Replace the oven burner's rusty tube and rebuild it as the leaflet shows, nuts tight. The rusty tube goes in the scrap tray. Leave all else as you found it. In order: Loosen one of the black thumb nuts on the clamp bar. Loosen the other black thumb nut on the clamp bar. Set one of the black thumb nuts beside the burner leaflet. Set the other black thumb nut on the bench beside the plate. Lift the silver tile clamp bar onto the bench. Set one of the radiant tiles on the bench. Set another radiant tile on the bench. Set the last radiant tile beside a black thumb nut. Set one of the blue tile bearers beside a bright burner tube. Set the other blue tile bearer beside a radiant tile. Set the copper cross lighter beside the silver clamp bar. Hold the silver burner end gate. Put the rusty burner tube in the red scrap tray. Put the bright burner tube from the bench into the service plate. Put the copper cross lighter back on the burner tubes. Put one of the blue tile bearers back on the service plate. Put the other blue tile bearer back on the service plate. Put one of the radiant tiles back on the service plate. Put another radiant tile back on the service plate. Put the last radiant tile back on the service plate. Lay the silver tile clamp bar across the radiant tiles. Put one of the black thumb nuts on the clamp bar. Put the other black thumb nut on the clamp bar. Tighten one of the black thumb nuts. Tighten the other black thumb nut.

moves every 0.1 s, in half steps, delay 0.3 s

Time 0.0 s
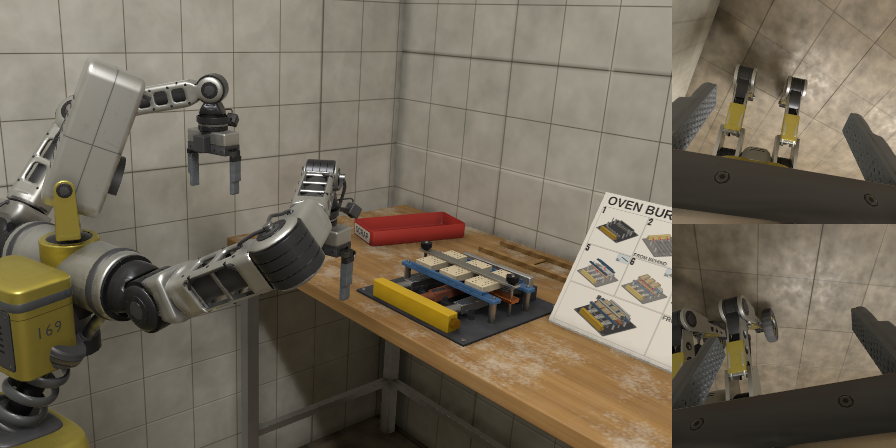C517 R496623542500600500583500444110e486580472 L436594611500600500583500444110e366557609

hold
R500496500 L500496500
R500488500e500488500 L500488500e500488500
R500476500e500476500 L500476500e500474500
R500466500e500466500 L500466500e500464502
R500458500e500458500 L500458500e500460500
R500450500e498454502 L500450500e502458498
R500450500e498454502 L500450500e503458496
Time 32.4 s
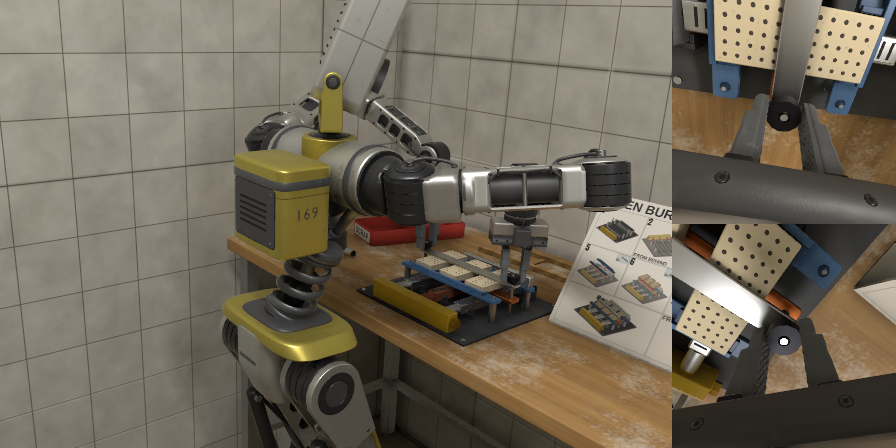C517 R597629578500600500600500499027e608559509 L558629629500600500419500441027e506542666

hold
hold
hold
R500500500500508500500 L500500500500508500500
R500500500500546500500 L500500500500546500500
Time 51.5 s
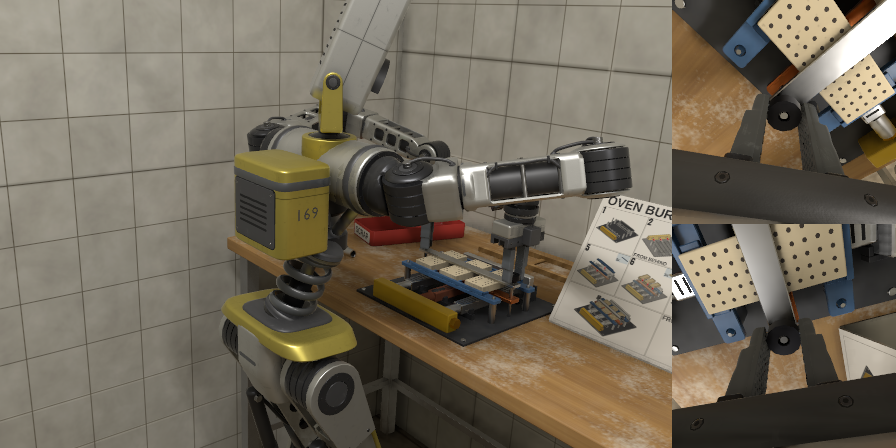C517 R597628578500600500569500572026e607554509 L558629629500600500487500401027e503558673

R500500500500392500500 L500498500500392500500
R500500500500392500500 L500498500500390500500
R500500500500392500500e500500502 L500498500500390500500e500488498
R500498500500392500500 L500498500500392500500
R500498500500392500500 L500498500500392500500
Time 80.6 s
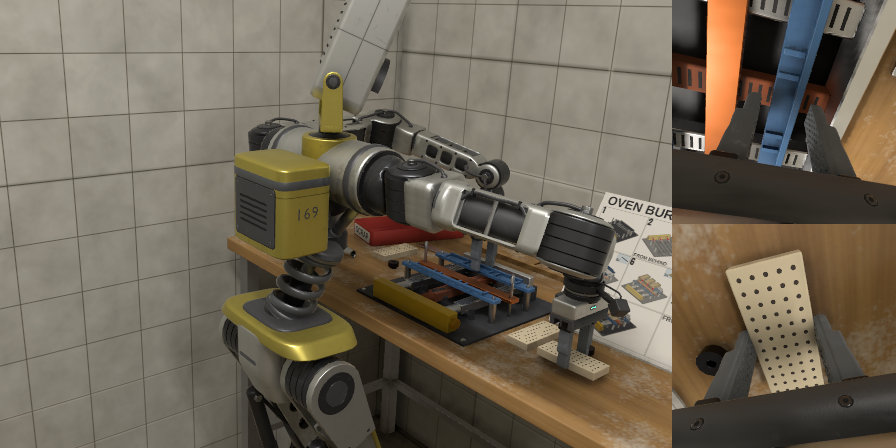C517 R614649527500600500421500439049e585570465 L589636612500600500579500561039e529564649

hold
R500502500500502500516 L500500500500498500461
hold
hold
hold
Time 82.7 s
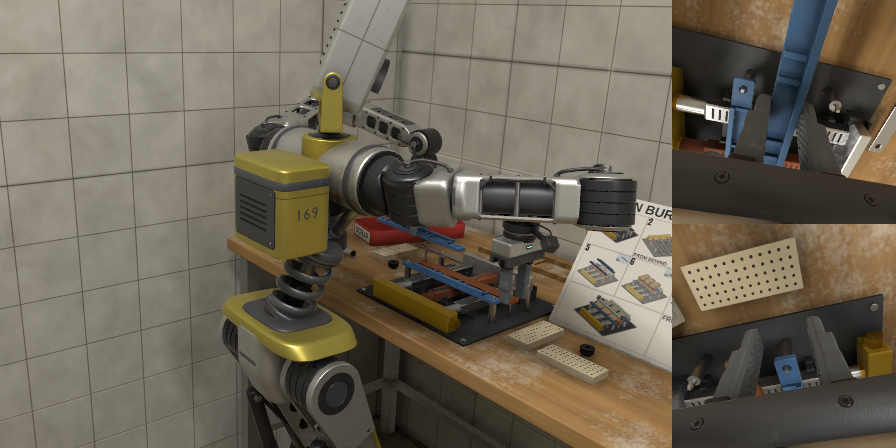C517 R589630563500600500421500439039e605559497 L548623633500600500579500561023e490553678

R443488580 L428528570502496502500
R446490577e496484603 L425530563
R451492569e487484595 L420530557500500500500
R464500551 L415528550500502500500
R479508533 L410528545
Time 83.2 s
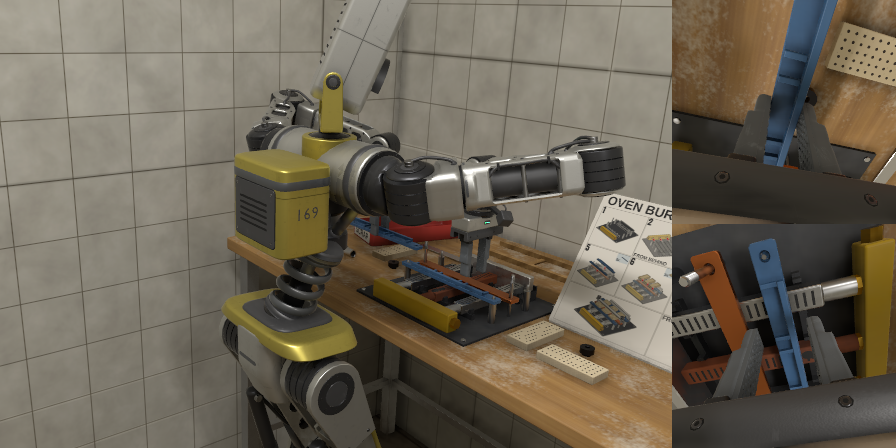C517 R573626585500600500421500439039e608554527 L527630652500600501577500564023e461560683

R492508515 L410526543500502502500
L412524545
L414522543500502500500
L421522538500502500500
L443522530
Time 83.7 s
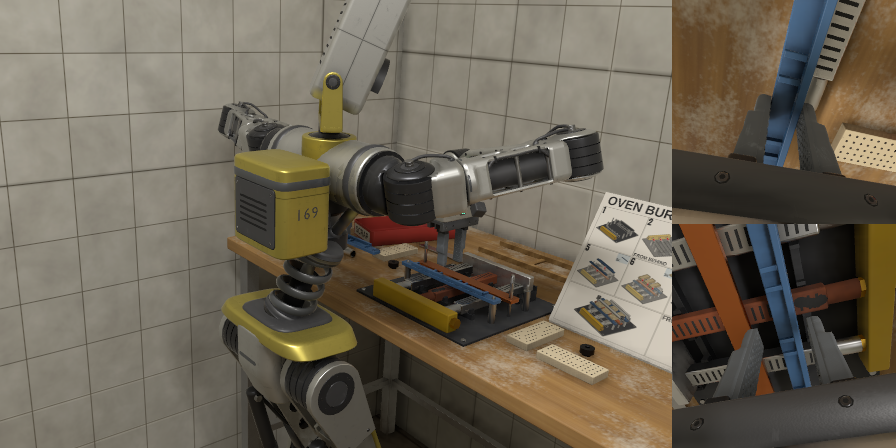C517 R566626595500600500421500439039e606554537 L503638666500600500578500562023e431569674

L467520519
L484510510
hold
hold
L502496498500502500500
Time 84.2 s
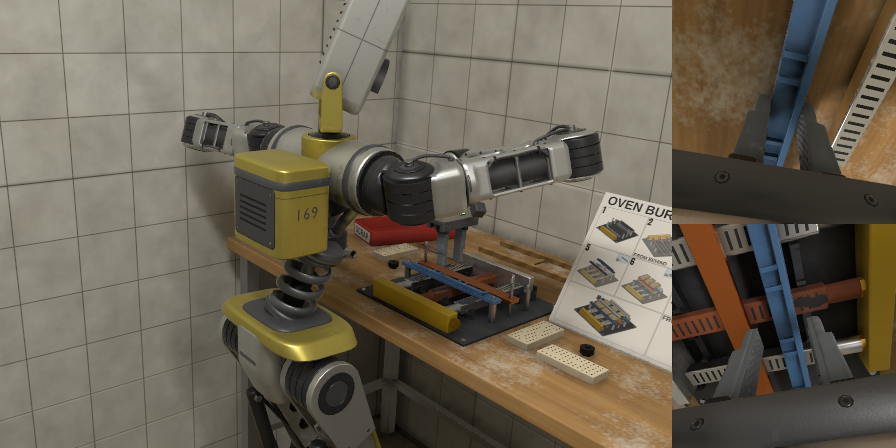C517 R566626595500600500421500439039e606554537 L487645674500600500579500562023e418572665

hold
hold
R500512500 L500508500
R500524500 L500516500
R500534498 L500518500
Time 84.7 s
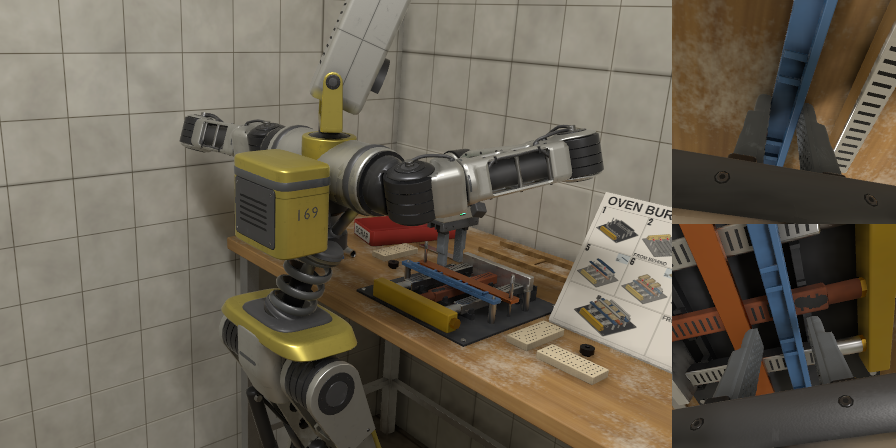C517 R566626595500600500421500439039e606554537 L487645674500600500579500561023e418572665

R500538498 L500516500
R500532500 L500512500
R500524500 L500510500500500500516
R500516500
R500510500
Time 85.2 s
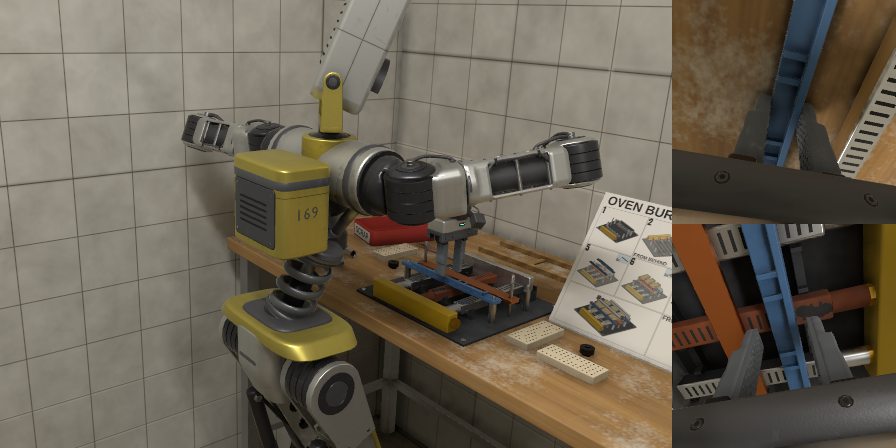C517 R567634595500600500421500439039e607559539 L487650674500600500579500561023e419572666

L500500500
R500502500
R500500500500502500461
hold
hold
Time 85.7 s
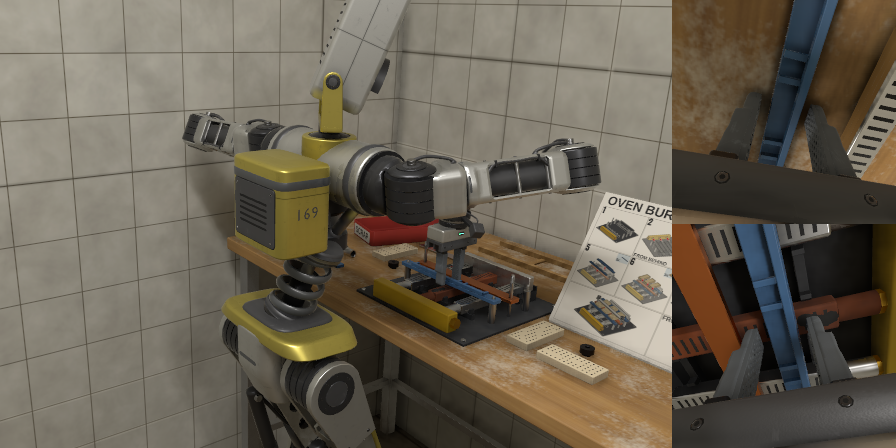C517 R567637595500600500421500439039e607560539 L487651674500600500579500561039e419572666

hold
L500496500
L500482500
R500496500 L502466498
R500482500 L514460488
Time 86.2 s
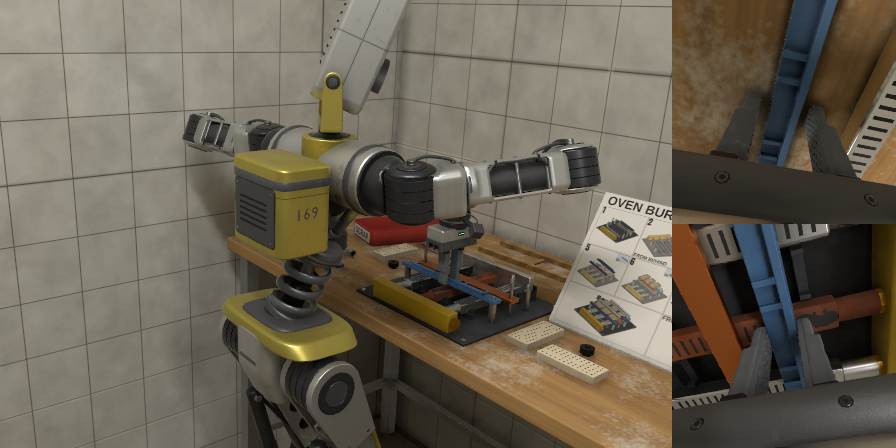C517 R566637595500600500421500439023e607560539 L487650674500600500579500561039e419572666

R500464498 L530460476
R504462488 L551464461
R508466473 L566470450500500500504
R518480448 L576472443
R529494430e509494416 L576474441e594474549
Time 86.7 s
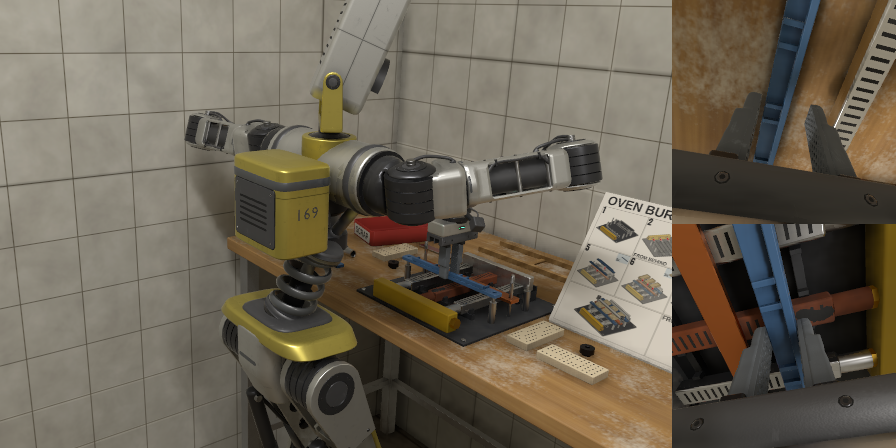C517 R567632594500600500421500439023e607557537 L494640669500600500579500561039e423571669

R537502417e506500398 L576474441
R542504413502500502500e495508386 L576472443
R547504416e486512382 L576470443
R551504417e476518383 L576470443
R553506419e467522384 L578470443
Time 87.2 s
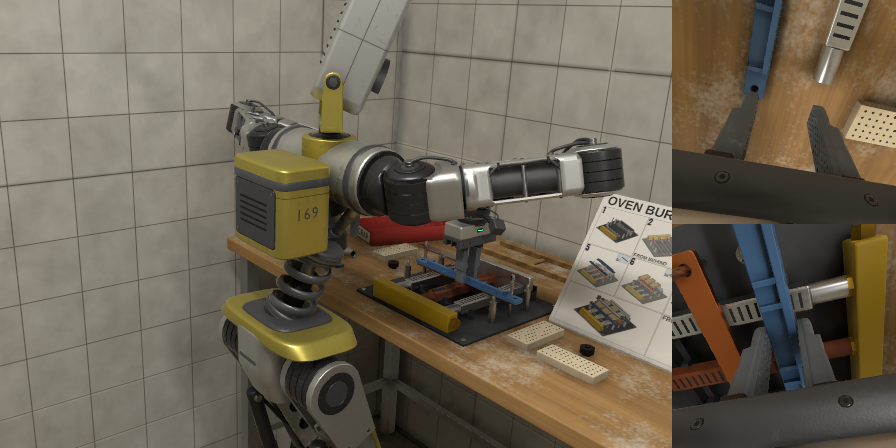C517 R577631572499600501421500439023e608557512 L517632651500600500579500561043e450564681

R553510419e458526390 L576472443
R549514417e449528397 L576476441
R544516414498500498500 L576480441
R536518410 L578484439
R528520409 L578490439
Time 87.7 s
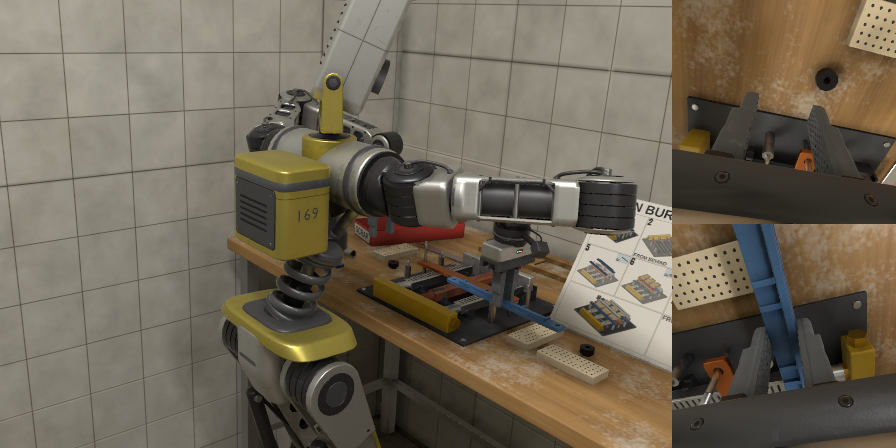C517 R589634552499600502421500439023e597564481 L536625637499600500579500561043e481556681

R525518407496500499500 L578496439
R522518408 L576502439
R525518415e421530449 L576508439
R526520423 L576512441
R520520446 L574518443
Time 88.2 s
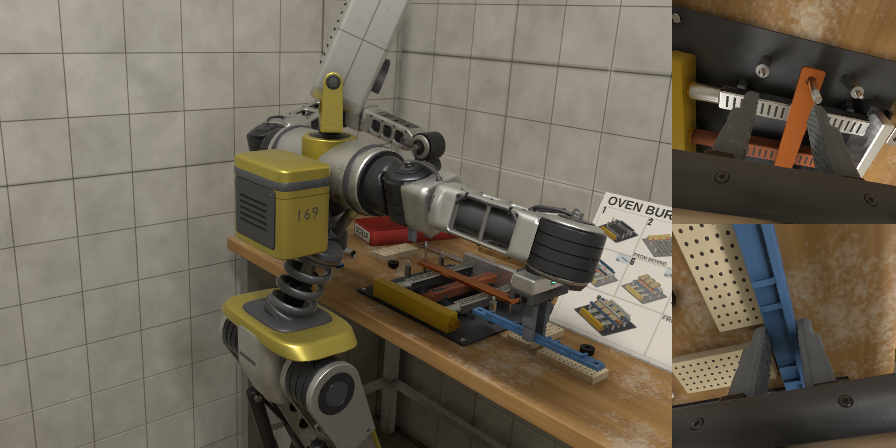C517 R598640526500600500421500439023e576573459 L558623619499600500579501561043e508555670

R511518467 L566522450500500498500
R506510487 L548522465
L527520480
L513512492
hold
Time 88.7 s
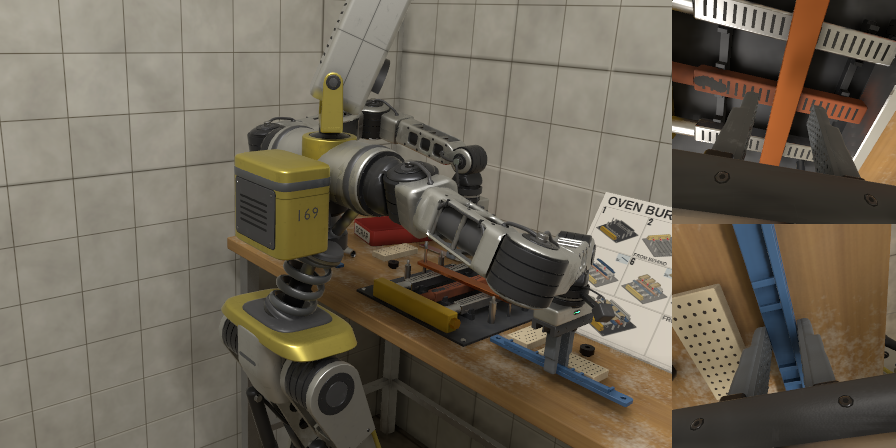C517 R602645513500600500421500439023e565576453 L577628604499600500579500561043e525560654

L500500502
hold
hold
hold
L500512500
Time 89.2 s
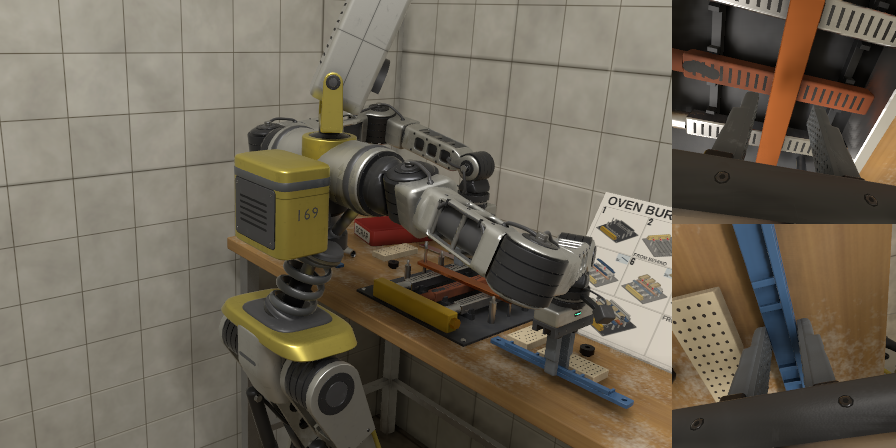C517 R602645513500600500421500439023e565576453 L578629604500600500579500561043e527561653

R500498500 L500524502
R500506500 L500534502
R500516500 L500540500
R500518500 L500534500
R500516500 L500524500
R500510500 L498516500
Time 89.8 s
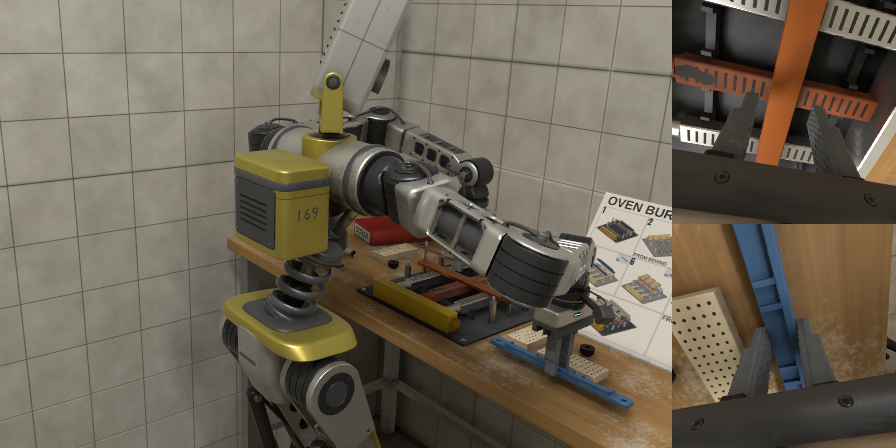C517 R602646513500600500421500439023e566576453 L578635604500600500579500561043e527565653

R500506500 L500510500
L500504500
hold
R500502500500500500516 L500500500500500500460
L500500500500500500460
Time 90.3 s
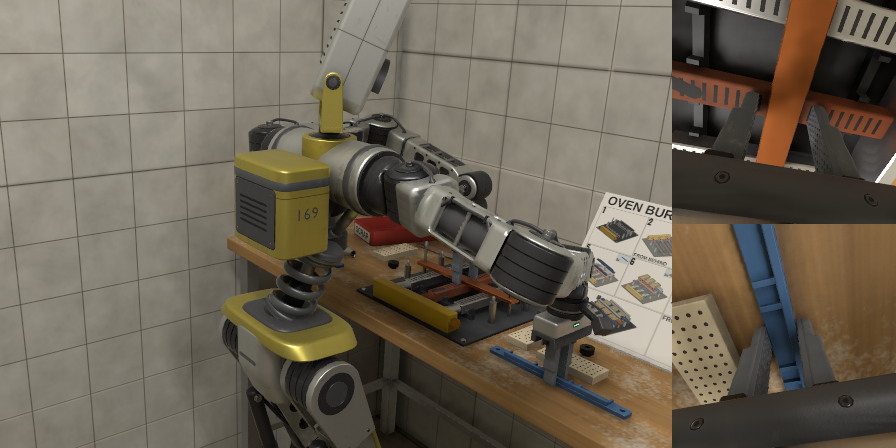C517 R602650513500600500421500439023e567575454 L578640604500600500579500561043e527567652

L500500500500500500473
hold
R500496500 L500496500
R500480500 L500482500
R499464504 L500460500
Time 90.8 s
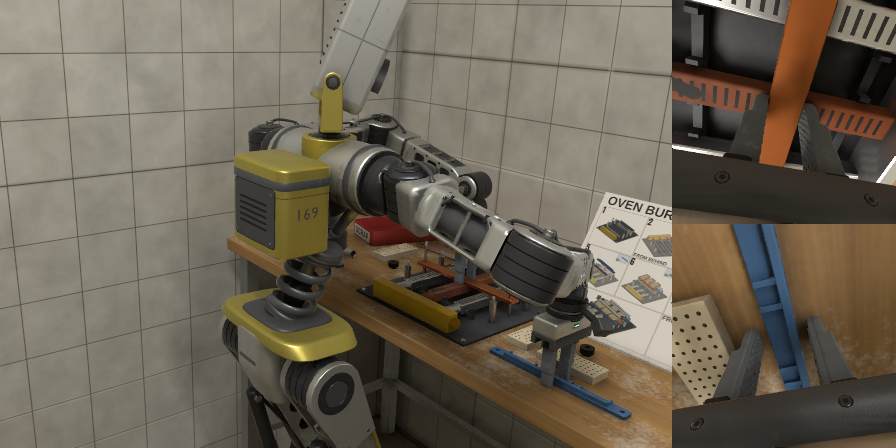C517 R602651513500600500421500439039e567575454 L578640604500600500579500561027e527567652

R499458520 L500436500e496460501
R498458540 L500424500e494454501
R498462566 L501432506e489462506
R499464587500500500493 L502450516
R499466597 L506474539
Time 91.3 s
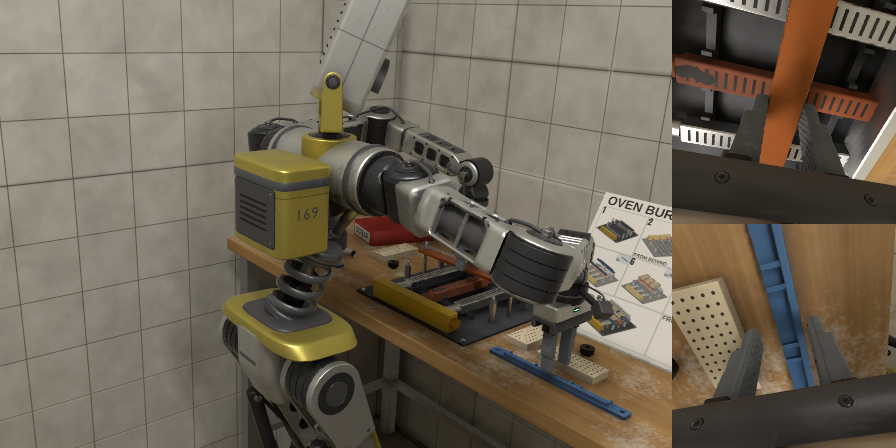C517 R602642518500600500421500439039e569575455 L578628604500600500579500561027e526559653

R497468597 L511496560
R497468597 L514512581
R497466597 L514518593
R497466597e559460592 L513520597
R497466597 L513522597
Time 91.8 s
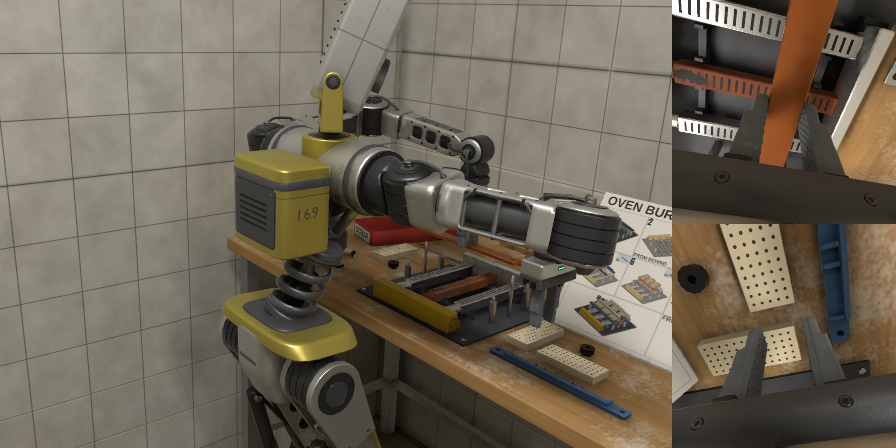C517 R602632544500600500421500439032e592566473 L580623617500600500579500561027e522558658

R499470599 L514526595
R499474599 L514528593
R497482599 L514532593
R497492601 L510538591
R497502601 L507542586
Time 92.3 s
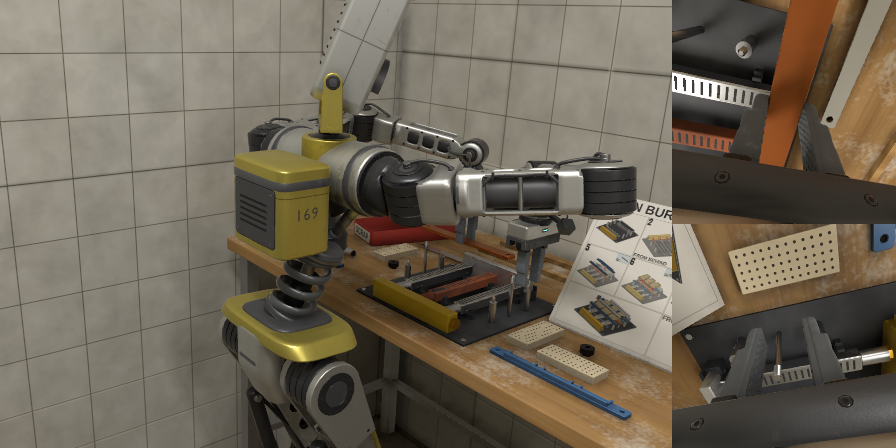C517 R601624571500600499421500439032e605557500 L584630644500600500579500561027e516564665

R497508601e503494602 L506542576
R497510601 L504536551
R497512601 L502528527
R496514594 L500514510
R495514586
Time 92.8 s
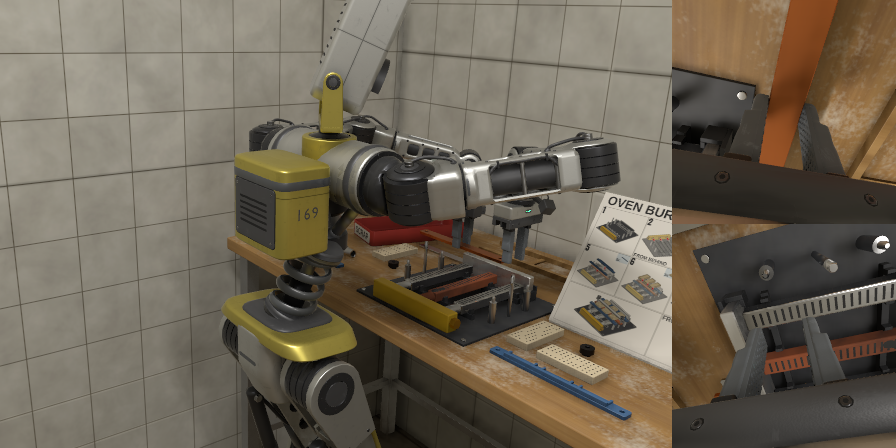C517 R600624599500600499421499439032e608555529 L586641665500600500579500561027e515571665

R496516564
R500518538
R502512516
L500498500
hold
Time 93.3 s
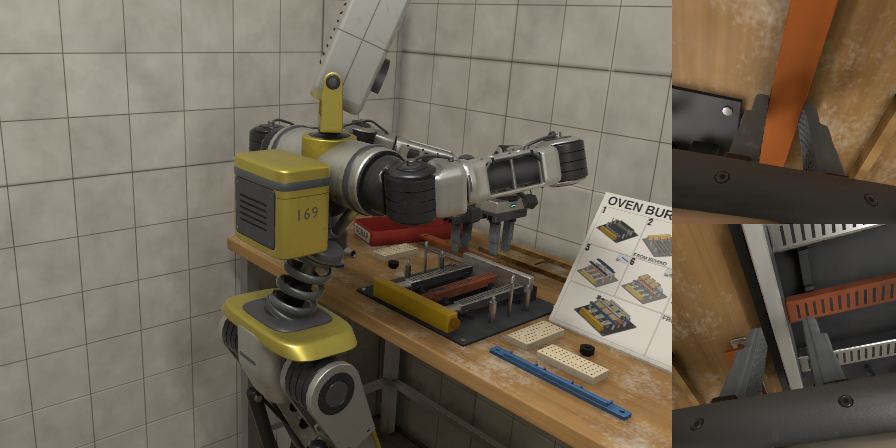C517 R599628620500600499421499439032e603559549 L586644666500600500579500561027e515573665

hold
hold
hold
R502510500
R502524500
R500536500
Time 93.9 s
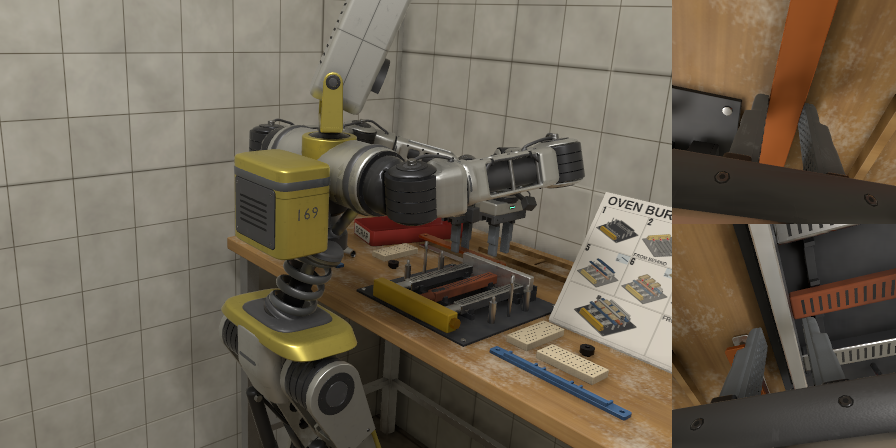C517 R599629620500600500421500439032e603560550 L586644666500600500579500561027e515573665

R500538498
R500532500
R500524500
R500516500
R500510500
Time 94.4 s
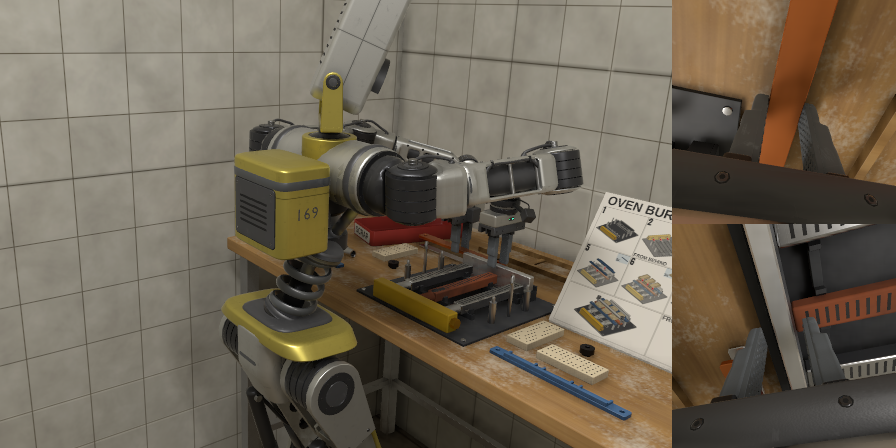C517 R599637620500600500421500439032e603564550 L586644666500600500579500561027e515573665

hold
hold
R500500500500500500467
hold
hold
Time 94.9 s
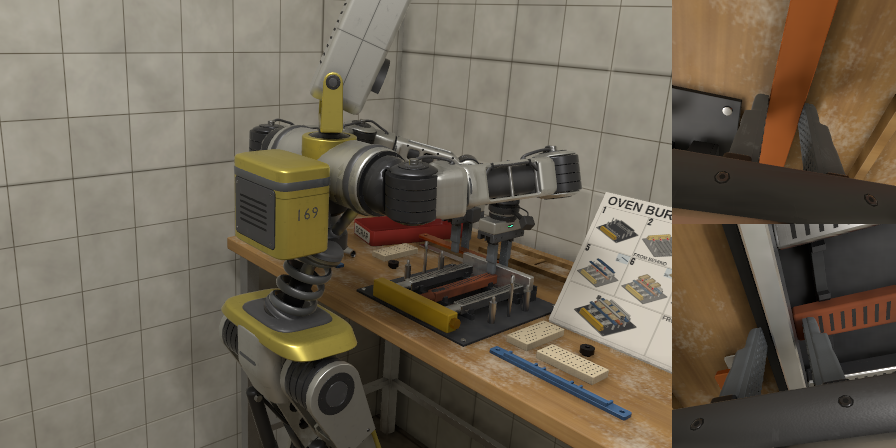C517 R599640620500600500421500439032e603566551 L586644666500600500579500561027e515573665

hold
L500500500
L500508500
L500516500
L500518500
R500496500 L500516498
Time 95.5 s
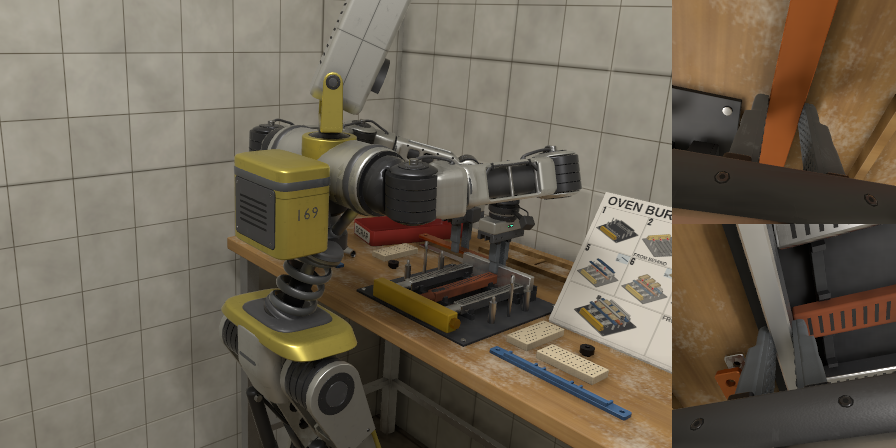C517 R599640620500600500421500439016e603566551 L586644666500600500579500561027e515573665

R500482500 L500512498
R500460500 L500510500500500500515
R500436500
R504418499
R515410492e500454486
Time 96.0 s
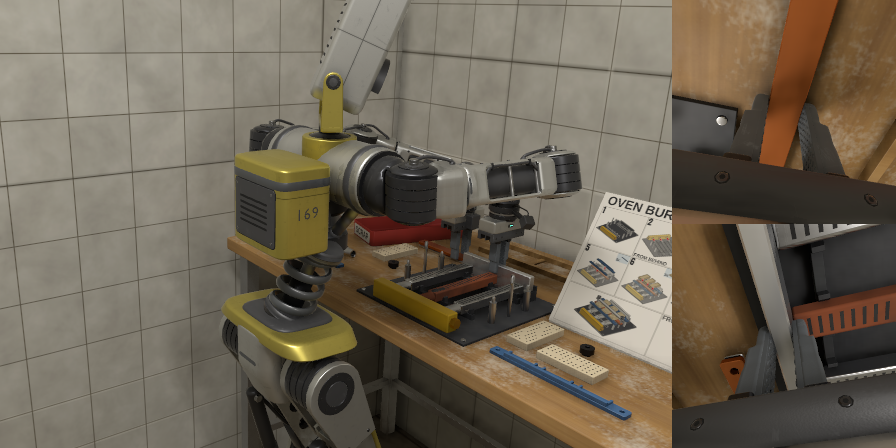C517 R599638620500600500421499439016e603564550 L586649666500600500579500561027e516576664

R531408485e500450476
R538408479
R540410478 L500498500
R544412478 L500482498500498500500
R544414480 L497466491500494500500
